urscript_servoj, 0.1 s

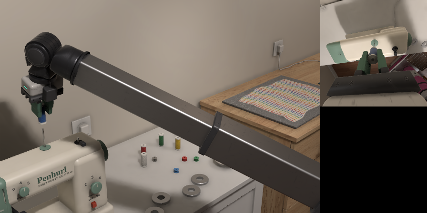R joints -80 114 285 330 -9 -101 32, 158 1077 415, 20 20 -96, 71 -71 0, 20. Camera -904 706 899, 91 4 -41, 4 -100 -1
servoj([-1.3967, 1.9934, 0.285, 0.330, -0.1630, -1.7557, 0.5627])
rq_move(200)

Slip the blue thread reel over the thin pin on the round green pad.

servoj([-1.3944, 1.9832, 0.286, 0.330, -0.1687, -1.7523, 0.5586])
rq_move(217)
